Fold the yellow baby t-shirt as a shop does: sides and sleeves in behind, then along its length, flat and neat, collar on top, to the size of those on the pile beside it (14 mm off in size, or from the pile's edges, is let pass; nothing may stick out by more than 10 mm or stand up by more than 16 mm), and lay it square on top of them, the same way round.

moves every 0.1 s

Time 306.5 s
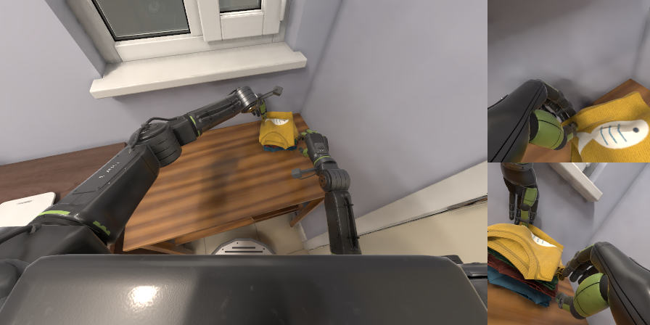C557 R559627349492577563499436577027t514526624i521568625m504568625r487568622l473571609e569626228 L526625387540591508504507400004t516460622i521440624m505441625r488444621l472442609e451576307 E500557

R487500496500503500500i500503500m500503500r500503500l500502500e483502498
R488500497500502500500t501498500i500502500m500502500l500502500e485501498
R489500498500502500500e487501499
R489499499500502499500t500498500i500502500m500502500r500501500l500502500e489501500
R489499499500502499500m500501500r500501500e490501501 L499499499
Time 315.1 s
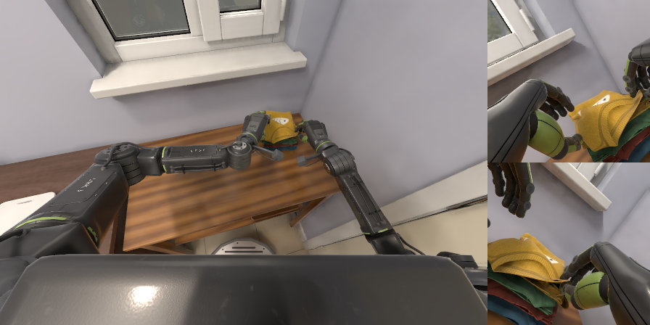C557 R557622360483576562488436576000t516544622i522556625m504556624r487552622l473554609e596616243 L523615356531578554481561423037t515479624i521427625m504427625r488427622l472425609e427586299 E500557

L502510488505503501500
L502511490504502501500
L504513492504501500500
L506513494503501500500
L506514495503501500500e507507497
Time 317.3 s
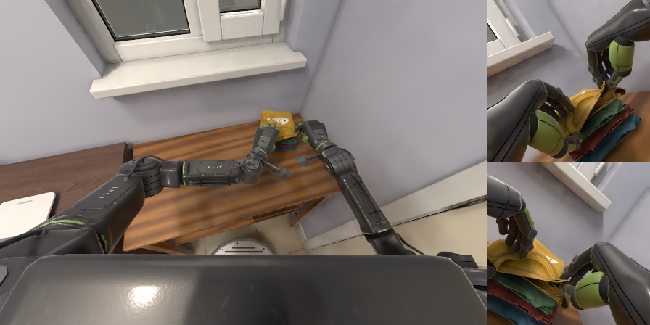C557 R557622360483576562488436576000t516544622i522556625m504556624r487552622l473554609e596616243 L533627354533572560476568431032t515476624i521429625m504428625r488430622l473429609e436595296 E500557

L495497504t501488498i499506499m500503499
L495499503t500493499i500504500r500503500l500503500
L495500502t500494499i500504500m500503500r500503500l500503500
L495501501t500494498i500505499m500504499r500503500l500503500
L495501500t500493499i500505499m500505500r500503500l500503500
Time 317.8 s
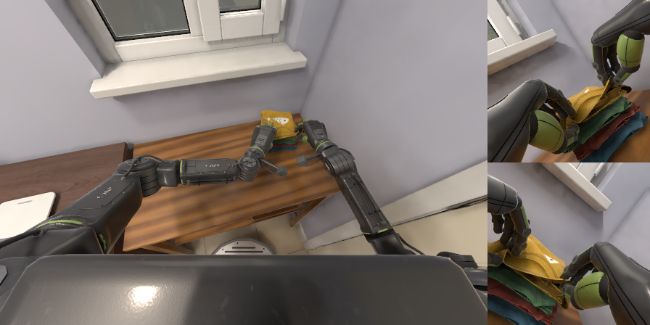C557 R557622360483576562488436576000t516544622i522556625m504556624r487552622l473554609e596616243 L531627356533572560476568431014t516464622i521436624m504433624r488435622l473433609e435595296 E500557

L496502498t500495499i500504499r500503500l500503500e499498501
Lm500503500r500503500l500503500
L499500498t500497500i500503500m500503500r500503500l500503500
Lt500497500
Li500503500m500503500r500503500l500502500
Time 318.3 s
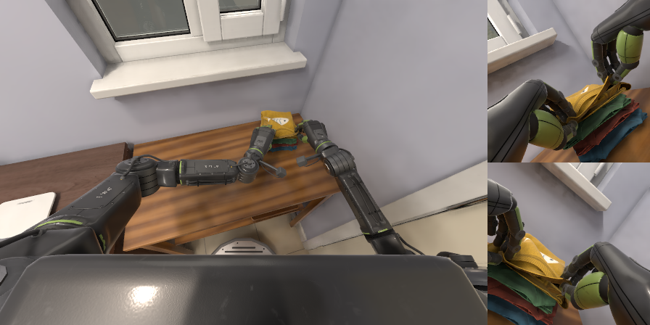C557 R557622360483576562488436576000t516544622i522556625m504556624r487552622l473554609e596616243 L531628355533572560476568431001t516457621i521442624m504440624r488441622l472439609e434594296 E500557

Lt500497499i500503499m500503499r500503500l500503500
Lt500497499i500504499m500503499r500503500l500503500
Lt500496499l500503500
Lr500502500
Lm500501500
Re494505499 Li500504499m500502500
R498499499e484510498 Lr500501500l500501500
Re477512497 Lt500496499
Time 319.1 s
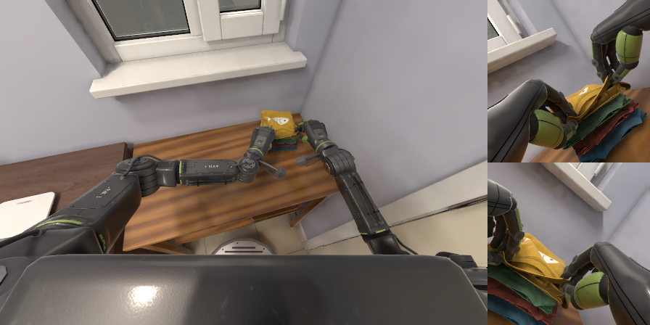C557 R557622360483576562488436576000t516544622i522556625m504556624r487552622l473554609e593618242 L531628355533572560476568431000t516457621i521443624m504442624r488444622l472442609e434594296 E500557

Re473512497 Lt500495498i499505499m500502500r500501500
Re472512498 Lr500501500l500501500
Re470511499 Lr500501500
Re474508500 L499499499t501494498i500505498m500502499r500502500l500501500
hold
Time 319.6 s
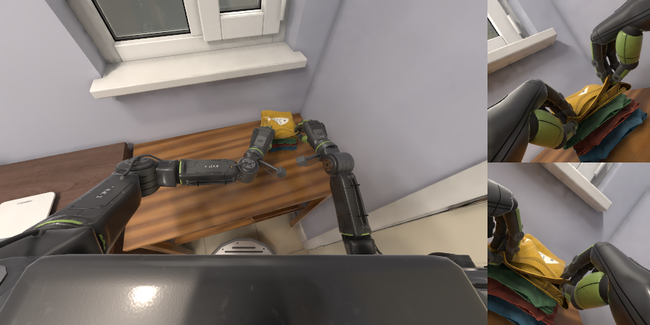C557 R557622360483576562488436576000t516544622i522556625m504556624r487552622l473554609e578624241 L531628355533572560476568431000t516457622i520444624m504443624r488446622l472444609e434594296 E500557

R499499499
hold
R499499499500499500500
hold
R499497500500500500500 L499496500
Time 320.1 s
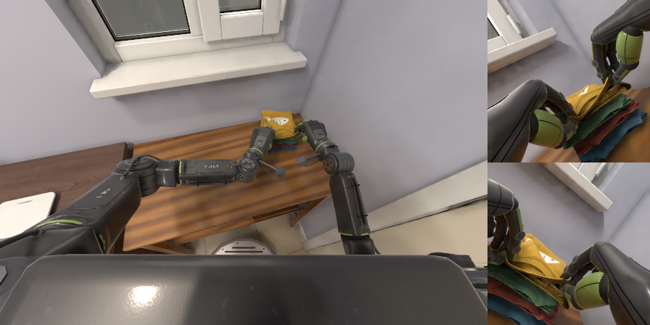C557 R557622360483576562488436576000t516544622i522556625m504556624r487552622l473554609e578624241 L531628355533572560476568431000t516457622i521443624m504443624r488447622l472444609e434594296 E500557

R499494501 L499492502500499499500
R499491502499500500500 L499489503
R499490502 L500488503499499499500
R498489503 L499487504499499499500
R498488503499500499500 L499485505499499499500
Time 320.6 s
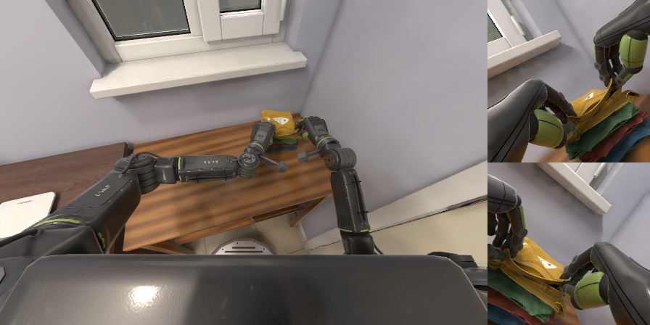C557 R557619361483577561488437576000t516544622i522556625m504556624r487552622l473554609e578623244 L531623357533573560478568430000t516457622i521443624m504444624r488447622l472444609e434593297 E500557

R498486503 L499484505499499498500
R498486504499500500500 L499482505499499498500e500491506
R498485505498500500500e496498514 L498482506499499498500e500489507
R499483506498500500500e496497517 L498482507499498498500
R498483507497500500500 L498481507498498498500
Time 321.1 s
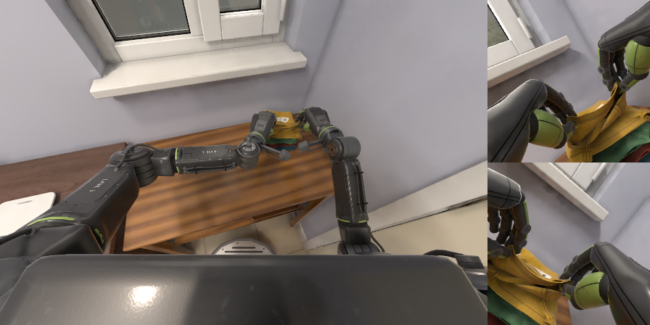C557 R556611364483579559487439578000t516544622i522556625m504556624r487552622l473554609e577622251 L530614361534573559482567428000t516457622i521443624m504444624r488447622l472444609e434588300 E500557

R497482508497500500500 L498480508498499498500
R498481508497500500500 L498480509498499498500
R498481509497500500500 L498480509498498498500
R498480509498499500500 L498478508498498498500
R498479508498499500500 L498478507497498498500e500486507
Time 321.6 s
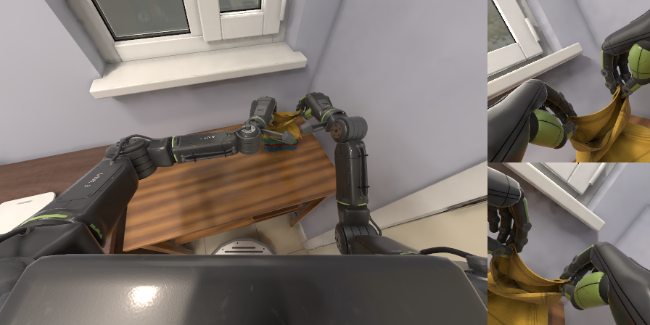C558 R555602369483582554487443581000t516544622i522556625m504556624r487552622l473554609e577618262 L530604366535574557487564425000t516457622i521443624m504444624r488447622l472444609e434583302 E500557

R499478506497500501500 L498478506497498498500e501486507
R499478504497500501500 L498478504498498498500e501487506
R499477502498500500500 L499477501498499498500
R499477500 L499476499499499499500
R499482499 L499482498500499499500
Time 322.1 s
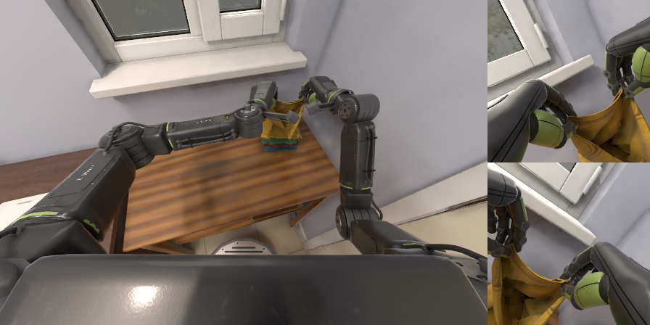C558 R555591371482584551488447584000t516544622i522556625m504556624r487552622l473554609e578613272 L529592368536576555491561422000t516457622i521443624m504444624r488447622l472444609e434576305 E500557

hold
hold
R499499499
hold
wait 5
R499497499 L499497499
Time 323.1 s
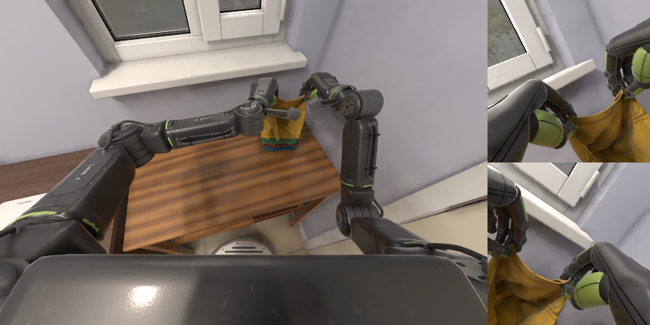C558 R555589371482584551487447584000t516544622i522556625m504556624r487552622l473554609e578613273 L529590368536575555492562422000t516457622i521443624m504444624r488447622l472444609e434576306 E500557

R499489498 L498489499
R498480498 L498480498500499499500
R497476497 L497476497e500488504
R497476497 L498476496500499499500e500486505
R498476497 L497476497500499499500
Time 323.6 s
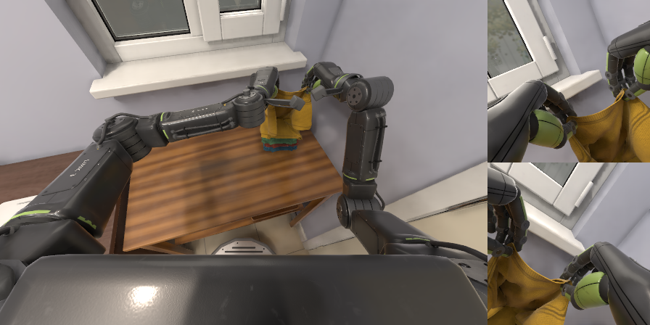C558 R554580371482584551487447584000t516544622i522556625m504556624r487552622l473554609e578609278 L529581367536575556494562422000t516457622i521443624m504444624r488447622l472444609e434571307 E500557

R498477497 L497477497500499499500
R497478497 L497478496500499499500
R497479496 L498479496501499499500
R497479495501500500500 L498480495
R497480494 L498480493501499499500e499490502
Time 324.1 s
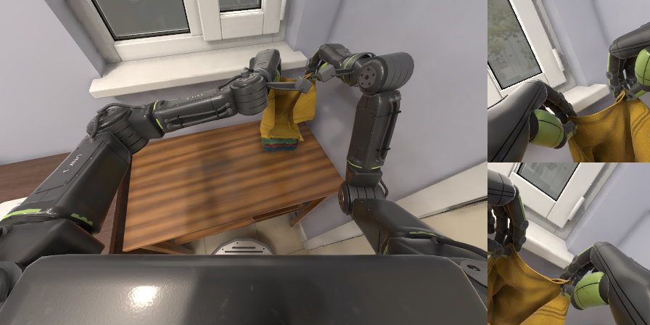C558 R554569369482584551487446583000t516544622i522556625m504556624r487552622l473554609e579603285 L528570366536574557496562422000t516457622i521443624m504444624r488447622l472444609e434566309 E500557

R497481493502500500500 L497481492e499489502
R498482492 L497483492501499500500
R498483491501500501500 L497484492
R497484491501500501500 L498484492501499500500
R497486492501500500500 L498485491
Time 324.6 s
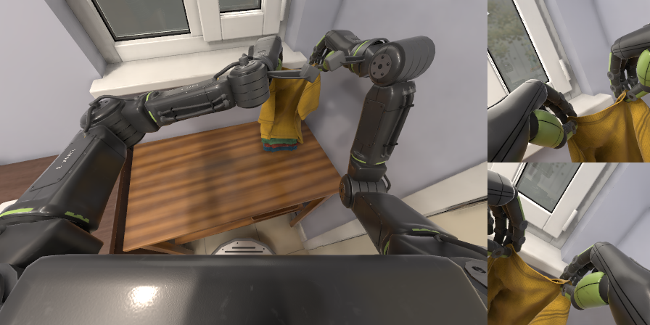C558 R553560365481583553488444582000t516544622i522556625m504556624r487552622l473554609e579600288 L527561362535573559498564423000t516457622i521443624m504444624r488447622l472444609e434562310 E500557

R497486492 L498486491501500499500
R498487492501500500500 L497487492
R498489493 L497489493501499500500
R498490493501500500500 L498491493501499500500
R498491494 L499492494
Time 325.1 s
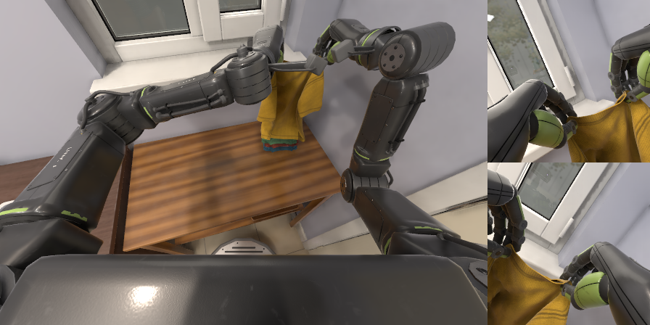C558 R552554362481582554488443581000t516544622i522556625m504556624r487552622l473554609e579597290 L526556359535572560499565424000t516457622i521443624m504444624r488447622l472444609e434560310 E500557

L499495496
Le499497500
R499499499
hold
L499499499
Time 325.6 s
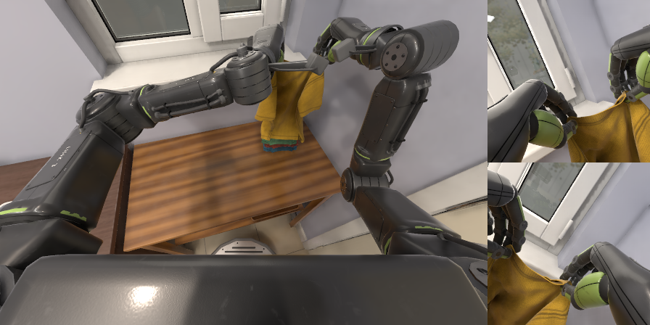C558 R552554361481582555488443581000t516544622i522556625m504556624r487552622l473554609e579597290 L526555358535571560499565424000t516457622i521443624m504444624r488447622l472444609e434559310 E500557

hold
B499500501
B492504507
R499498498 B480511518
B466517530
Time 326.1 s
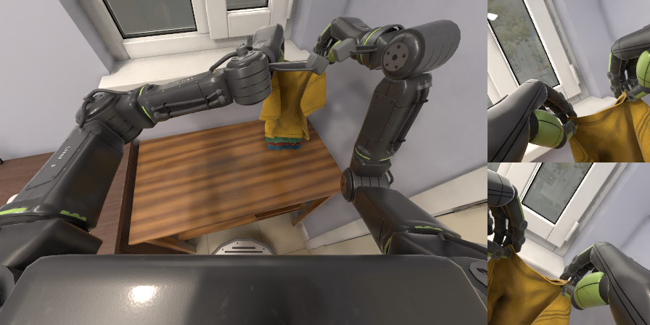C558 R551554361481582554488443582000t516544622i522556625m504556624r487552622l473554609e577597288 L525556357535572560499564423000t516457622i521443624m504444624r488447622l472444609e432559308 E500557

B456522538
B451525542
B452524542
B458521537
B468516528
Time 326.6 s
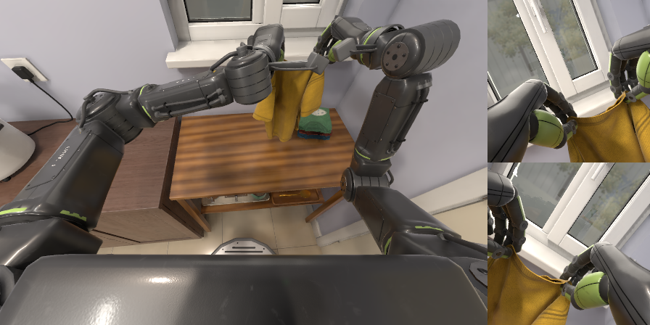C557 R552553362482581555488443581000t516544622i522556625m504556624r487552622l473554609e582597293 L526554359536571561499565424000t516457622i521443624m504444624r488447622l472444609e438559314 E500557

B482509517
hold
hold
hold
hold
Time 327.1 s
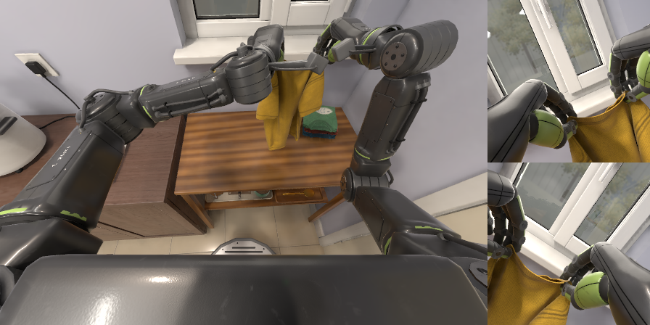C558 R552554362481582554488443582000t516544622i522556625m504556624r487552622l473554609e578597289 L526555358535572560499564424000t516457622i521443624m504444624r488447622l472444609e434559309 E500557

hold
hold
hold
hold
hold
